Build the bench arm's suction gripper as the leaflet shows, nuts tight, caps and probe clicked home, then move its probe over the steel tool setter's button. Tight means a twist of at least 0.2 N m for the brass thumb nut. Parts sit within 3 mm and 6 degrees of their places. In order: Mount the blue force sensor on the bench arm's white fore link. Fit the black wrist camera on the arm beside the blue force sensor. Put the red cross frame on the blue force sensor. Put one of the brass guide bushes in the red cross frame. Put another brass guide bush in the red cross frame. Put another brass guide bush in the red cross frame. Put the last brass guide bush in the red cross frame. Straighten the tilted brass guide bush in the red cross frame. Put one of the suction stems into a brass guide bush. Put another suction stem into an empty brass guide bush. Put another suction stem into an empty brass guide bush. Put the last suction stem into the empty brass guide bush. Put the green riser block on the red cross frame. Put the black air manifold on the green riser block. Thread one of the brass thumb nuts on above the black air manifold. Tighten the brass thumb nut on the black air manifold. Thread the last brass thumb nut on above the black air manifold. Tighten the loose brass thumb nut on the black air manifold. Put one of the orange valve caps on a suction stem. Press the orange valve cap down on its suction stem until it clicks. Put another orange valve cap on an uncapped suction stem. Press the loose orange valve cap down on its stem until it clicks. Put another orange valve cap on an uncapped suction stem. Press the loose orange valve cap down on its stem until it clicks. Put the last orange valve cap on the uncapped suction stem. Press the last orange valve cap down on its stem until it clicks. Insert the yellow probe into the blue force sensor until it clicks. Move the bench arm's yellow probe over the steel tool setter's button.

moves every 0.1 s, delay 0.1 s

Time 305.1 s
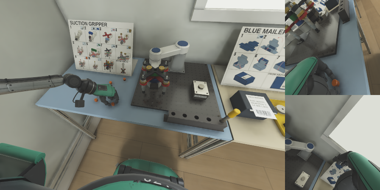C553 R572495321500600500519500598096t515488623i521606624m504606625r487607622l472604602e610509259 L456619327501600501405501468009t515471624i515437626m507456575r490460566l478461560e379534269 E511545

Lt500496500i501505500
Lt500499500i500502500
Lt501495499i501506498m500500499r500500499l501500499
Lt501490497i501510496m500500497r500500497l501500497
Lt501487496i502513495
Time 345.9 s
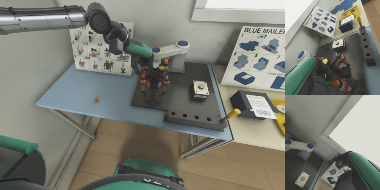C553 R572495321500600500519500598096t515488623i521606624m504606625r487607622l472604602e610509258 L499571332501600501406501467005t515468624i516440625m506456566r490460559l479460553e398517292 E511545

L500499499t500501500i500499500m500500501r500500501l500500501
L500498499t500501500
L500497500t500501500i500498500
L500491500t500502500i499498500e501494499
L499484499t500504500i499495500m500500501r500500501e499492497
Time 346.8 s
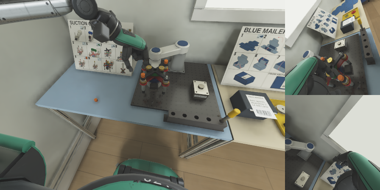C553 R572495321500600500519500598096t515488623i521606624m504606625r487607622l472604602e610509259 L491563332501600501406501467021t515479624i515428626m507457571r490459562l478460556e394516288 E511545

L447506501m500500502r500500502l500500502
L447508502r500500502
L448509502
L448510502r500501501l501501501
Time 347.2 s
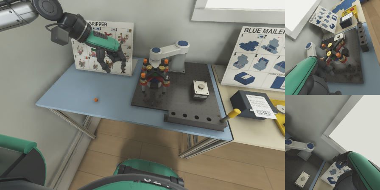C553 R572495321500600500519500598096t515488623i521606624m504606625r487607622l472604602e610509259 L466566333501600501406501467024t515481624i515426626m507457573r490459565l478460559e380526271 E511545

L449514502m500500501
L451520502
L455528502
L460534502
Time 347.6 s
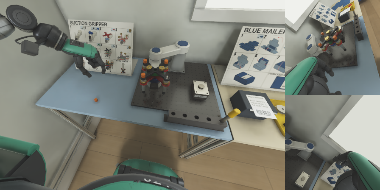C553 R572495321500600500519500598096t515488623i521606624m504606625r487607622l472604602e610509259 L445575334501600501406501467024t515481624i515426626m507457574r491460566l479461559e375532259 E511545

L467540502
L474545501
L481547501
L486547500
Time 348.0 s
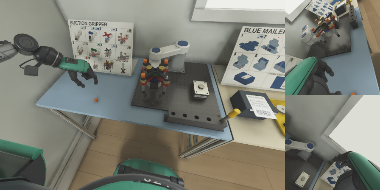C553 R572495321500600500519500598096t515488623i521606624m504606625r487607622l472604602e610509259 L434593334501600500406501467025t515481624i515426626m507457574r491460566l479461559e374534255 E511545

L492543500
L496538500
L498530500
L499523499
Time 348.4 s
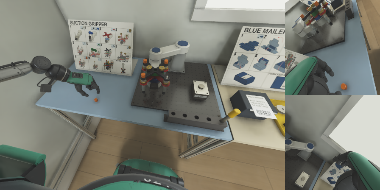C553 R572495321500600500519500598096t515488623i521606624m504606625r487607622l472604602e610509259 L431610334500600500405500467025t515481624i515426626m507457574r491460566l479461559e375534258 E511545

L500514500
L500505500
hold
hold
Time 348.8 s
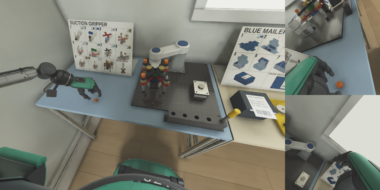C553 R572495321500600500519500598096t515488623i521606624m504606625r487607622l472604602e610509259 L431613334500600501406500467025t515481624i515426626m507457574r491460566l479461559e375535259 E511545

L500504500t500498500i500502500
L500509500t500495500i500506500
L500511499
L500510499501500500500t500496500i500506500
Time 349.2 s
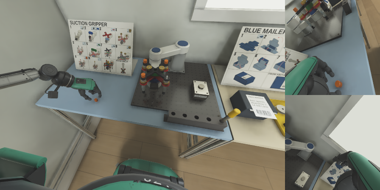C553 R572495321500600500519500598096t515488623i521606624m504606625r487607622l472604602e610509259 L431616334500600501405500467018t515477624i515430626m507457574r491460566l479461559e375535260 E511545

L500507500t500496500i500506500
L500505500i500506500
Lt500496500i501506500
Lt500496500i501506500
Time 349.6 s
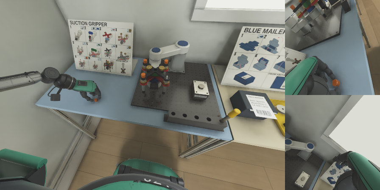C553 R572495321500600500519500598096t515488623i521606624m504606625r487607622l472604602e610509259 L431619334500600501406501467011t515473624i515437626m507457574r491460566l479461559e376535260 E511545

Lt500496500i501506500
Lt499496500i500506500
Lt500498500i500503500
Lt500496499i500506498m500500499
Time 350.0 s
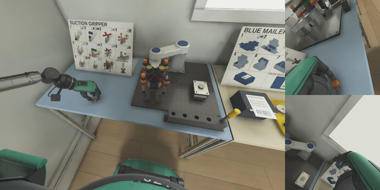C553 R572495321500600500519500598096t515488623i521606624m504606625r487607622l472604602e610509259 L431619334500600502405501467007t515471625i516442626m507457574r491460566l479461559e376535260 E511545

Lt501490497i501510496m500500497r500500498l500500498
Lt501486496i502513495r500500497
L500498500m500500497l501500497
L500490500t501486496i502513495m500500497r500500497
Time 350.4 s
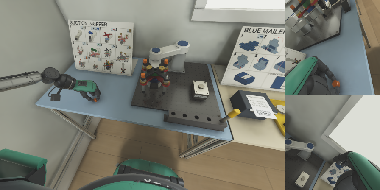C553 R572495321500600500519500598096t515488623i521606624m504606625r487607622l472604602e610509259 L431619334500600502405501467005t515470624i516443626m507457572r491460564l479461557e376535260 E511545

L501480500t502486496m500500497r500500497l501499498
L506468498m500500497l500500498
L513460496m500500497r499500497l500500498
L522458494
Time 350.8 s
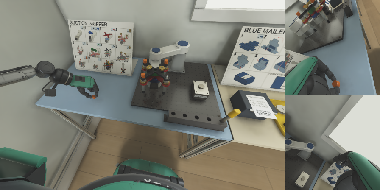C553 R572495321500600500519500598096t515488623i521606624m504606625r487607622l472604602e610509259 L434606334500600502406501467005t515470624i516443625m507457568r491460560l479460554e374534256 E511545

L530460491m500500497r500499497l500499498
L537464489
L542469488
L545474487m500499498r499499499l500499498
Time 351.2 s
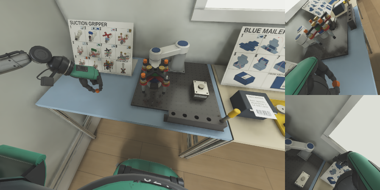C553 R572495321500600500519500598096t515488623i521606624m504606625r487607622l472604602e610509259 L448591330500600502406501467005t515470624i516443625m507456565r491459558l479459553e375533257 E511545

L546477486
L547478486
L547478486m500499499r500499499
L547478487e514489531
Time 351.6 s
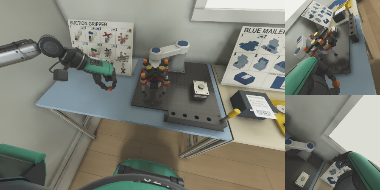C553 R572495321500600500519500598096t515488623i521606624m504606625r487607622l472604602e610509259 L468582324500600502406500467006t515470624i516443625m507455563r490459557l478459551e378531267 E511545

L547478488e518485533
L547478489
L547478490
L548478493
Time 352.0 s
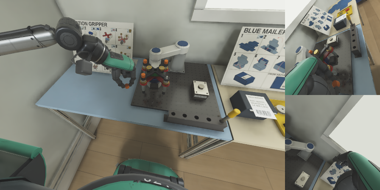C553 R572495321500600500519500598096t515488623i521606624m504606625r487607622l472604602e610509259 L486574320500600502405500467006t515470624i516443625m507455563r490458556l478459551e384527278 E511545

L548477497e534480535
L547476503e539479533
L546477508e540481529
L542480517e540486525
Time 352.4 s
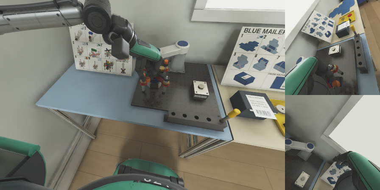C553 R572495321500600500519500598096t515488623i521606624m504606625r487607622l472604602e610509259 L508563320500600501405500467006t515470624i516443625m507455563r490458556l478459551e403517296 E511545

L538485523500500499500e538490521
L529499523e530497516
L521512518
L510519510
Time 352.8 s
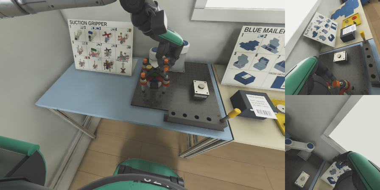C553 R572495321500600500519500598096t515488623i521606624m504606625r487607622l472604602e609509259 L522561328500600500405500467006t515470624i516443625m507455563r490458556l478459551e416514303 E511545

L503519504
L499512501
L499504500
hold
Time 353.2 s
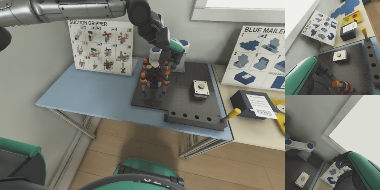C553 R572495321500600500519500598096t515488623i521606624m504606625r487607622l472604602e610509259 L523566330501600501405501467006t515470624i516443625m507455563r490458556l478459551e417517304 E511545

hold
L501504500
L502508500499500501500
L502508499
L501505500
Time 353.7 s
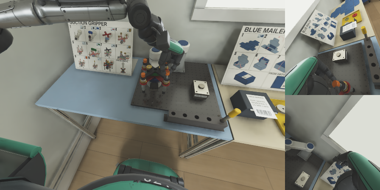C553 R572495321500600500519500598096t515488623i521606624m504606625r487607622l472604602e610509259 L523568330500600500405500467006t515470624i516443625m507455563r490458556l478459551e418517304 E511545

L500504500
L500504500
L500504500
L500504500
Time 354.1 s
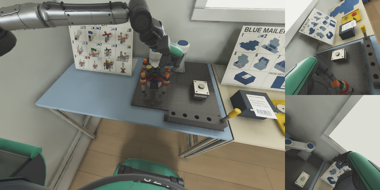C553 R572495321500600500519500598096t515488623i521606624m504606625r487607622l472604602e610509259 L523570330500600500406500467006t515470624i516443625m507455563r490458556l478459551e418518304 E511545

hold
hold
Lt503486496i502512496r500499499
hold
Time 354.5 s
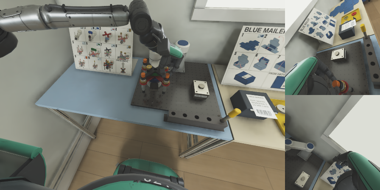C553 R572495321500600500519500598096t515488623i521606624m504606625r487607622l472604602e610509259 L523571330500600500405500467006t515470624i516443625m507455563r490458556l478459551e418519304 E511545

Lt502489497i501509497
L500501499t500497499i501503499r500501500
Lt499501500i500500499
L499498499t499502500i500499500
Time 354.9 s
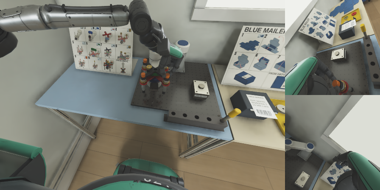C553 R572495321500600500519500598096t515488623i521606624m504606625r487607622l472604602e610509259 L523571330500600500406500467006t516470624i516443626m507455563r490458556l478459551e418519304 E511545

L499495500t500502500i500499500
L499492500500500499500t500502500i500498500
L499491500t500504500i499497500
L498492499501500499500t500503500i499496500m500500501r500500501
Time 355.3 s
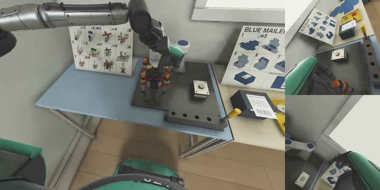C553 R572495321500600500519500598096t515488623i521606624m504606625r487607622l472604602e610509259 L523569329501600500406500467010t515473624i516440626m507455563r490458556l478459551e417518304 E511545

L499494499t500501500i499495500m500499503r500500503l500501503
Lt500497500m500502506r500501503
L500499500m500504506r500501506l501502506
Lm499502506l500500504
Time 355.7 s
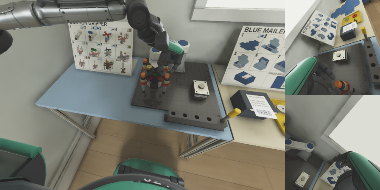C553 R572495321500600500519500598096t515488623i521606624m504606625r487607622l472604602e610509259 L523567329501600501406501467013t515474624i515435626m507456567r490459559l478460553e417518304 E511545

Lm499500505l500501503
Lt500497500i500504500m499499504r500500504l500500503
L500499500t500495500i501506500m500499503
L500498501i501506500
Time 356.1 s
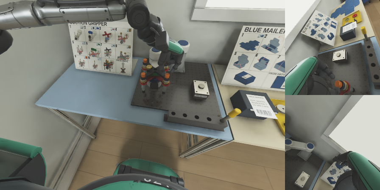C553 R572495321500600500519500598096t515488623i521606624m504606625r487607622l472604602e610509259 L522567329501600501406501467009t515471624i515436626m506457573r490460564l478461558e416518304 E511545

Lt500496500i501506500
Lt500496500i501506500
Lt500496500i501506500
L500501499t500496500i501506500
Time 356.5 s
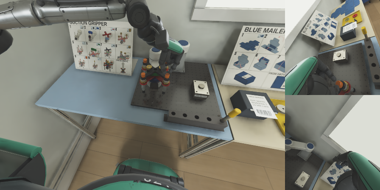C553 R572495321500600500519500598096t515488623i521606624m504606625r487607622l472604602e610509259 L523567330501600501406501467000t515465624i516444626m506456574r490460566l478461559e417518304 E511545

L500503499t500496500i500505499
L500505500t500496500
L499507500t500495500
L499508500t500495500i500499500e502498500
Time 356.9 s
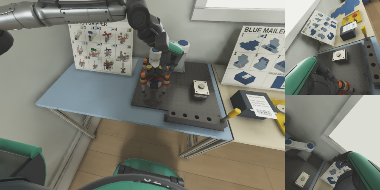C553 R572495321500600500519500598096t515488623i521606624m504606625r487607622l472604602e610509259 L523568330501600501406501467000t515462625i517449625m506456574r490460566l478461559e417518304 E511545

L499511500499500501500t500494498i501506498m500500499r500500499e500499500
L500513500t501493497i502508497m500500497r500500498l501500498e500504501
L500515500t501493497i502510497r500500497e502506502
L499515500t501491496i502511496m500500497r500500497l500500497
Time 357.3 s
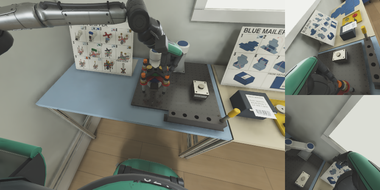C553 R572495321500600500519500598096t515488623i521606624m504606625r487607622l472604602e610510259 L523569330502600501406502467000t515460624i517448626m506456572r490460565l479461558e417518305 E511545

L499516499t501490496i501511496m500500497r500500497
L499515500t501489496i502512495m500500497r500500497l500500498
L498511500t501487496i502513495m500500497r500500497l501499498
L498506500t502486495i503514494m500500497l501499498
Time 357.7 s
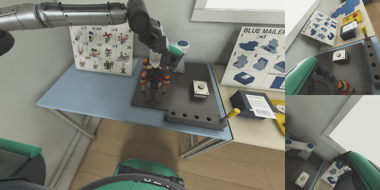C553 R572495321500600500519500598096t515488623i521606624m504606625r487607622l472604602e610510259 L523569330502600501406502467000t515461624i517449625m506456569r490460561l479460556e417518305 E511545

L498501500t502485495i503515494m500500497r500499498l500499498
L499497500t502485494i503516493m500500497r499499498l500500498
L499497498
Lt502484494i498516492m500499498r500499498l500499498
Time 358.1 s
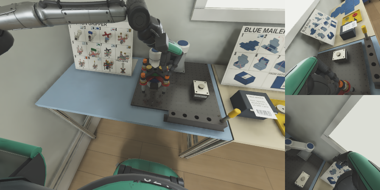C553 R572495321500600500519500598096t515488623i521606624m504606625r487607622l472604602e610509258 L522568330501600500406501467000t514459623i518450625m506456565r490459558l479459553e417518304 E511545

Lm500499498r500499498
Li503515493
Lt504486495i502515494r500499499
L501499500t504492497i501508497m500501502r500500502l500500501
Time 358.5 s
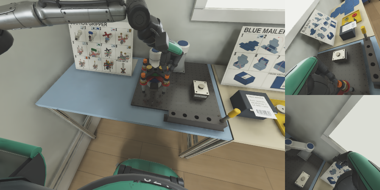C553 R572495321500600500519500598096t515488623i521606624m504606625r487607622l472604602e610509259 L522568330500600500405501467000t512458623i517450625m506455563r490458556l478458551e417518304 E511545

Lt503504500i500495500m500500506r500501504l501502505
Lt503512501i498485501m500501510r500501506l501502507
Lt502513501i498485500m500501509r500501504
L500501500i498489500m500500502l500501504
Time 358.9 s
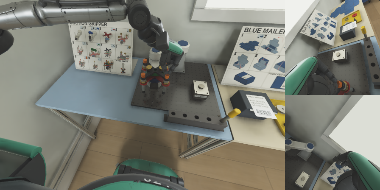C553 R572495321500600500519500598096t515488623i521606624m504606625r487607622l472604602e610509259 L523568330500600500405501467000t514462623i517445625m506456569r490459560l479460556e417518304 E511545

L500503500t500504500m500500502r500500502l500500502
L500506500t500501500
L500508500r500500502
L500507500r500500502
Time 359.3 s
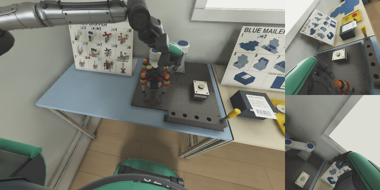C553 R572495321500600500519500598096t515488623i521606624m504606625r487607622l472604602e610509259 L523570330500600500406500467011t515472624i515435625m506456574r490459564l479461559e417518304 E511545

L500506500
Lr500501501
Lr500501501
hold
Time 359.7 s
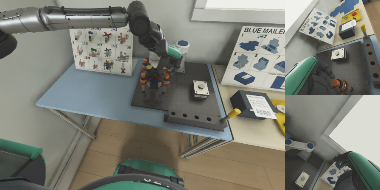C553 R572495321500600500519500598096t515488623i521606624m504606625r487607622l472604602e610509259 L523572330500600500405501467011t515472624i515435625m506456574r490460566l479461559e417519304 E511545

hold
L499499499t500495500i500504500
hold
L500499500i500504500
Lt500496500i501504500
Lt500501500i500502500
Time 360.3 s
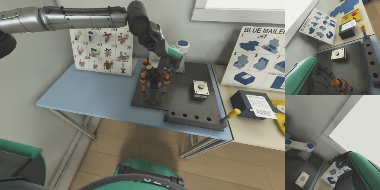C553 R572495321500600500519500598096t515488623i521606624m504606625r487607622l472604602e610509259 L523571330500600500406501467006t515468624i515438625m506456574r490460566l479461559e417519304 E511545

Lt500495499i500504499m500500499r500500499
Lt501490497i501509497m500500497r500500497l500500498
L500499500t501485495i502513495
L500498500m500500497r500500497l501500497
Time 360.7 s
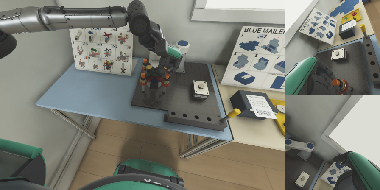C553 R572495321500600500519500598096t515488623i521606624m504606625r487607622l472604602e610509259 L523571330500600500406500467004t515467624i515439625m506456573r490460565l479461559e417519304 E511545

L500497499t501486496i502513496m500500497r500500497
Lm500500497r500500497l501499498
Lm500500497r500500497l500500498
L500498500m500500497r500500497l500500498
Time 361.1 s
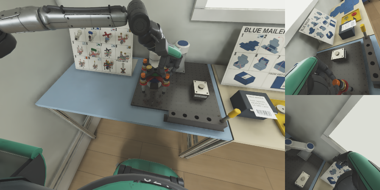C553 R572495321500600500519500598096t515488623i521606624m504606625r487607622l472604602e610509258 L522571330500600500406500467003t515466624i516440625m507456569r490460561l479460556e417519304 E511545

hold
Lm500500497r500499498l500499498
Rr500499500
Ri501500500m501500500r500480501l501492504 Lm500500497r499499498l500499498
Ri502500500m502500500r501448487l503463506
